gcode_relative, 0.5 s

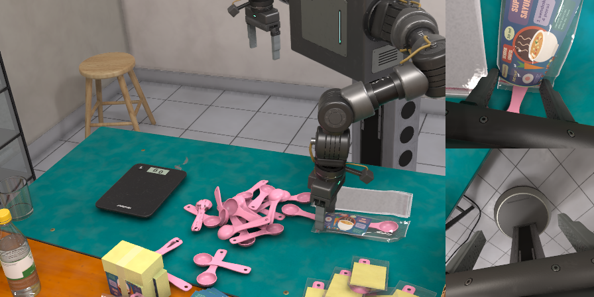R 314 -45 242, 0 0 -100, 0 -100 0, 110. L 486 454 14, 5 -8 -100, 85 53 0, 63. Camera 1261 1470 962, -39 -77 -50, -86 50 -9

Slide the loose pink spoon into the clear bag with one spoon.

T2 G91 G1 X-0.1 Y-1.1 Z-0.3 A0.1 B0.0 C-0.4 S63.3
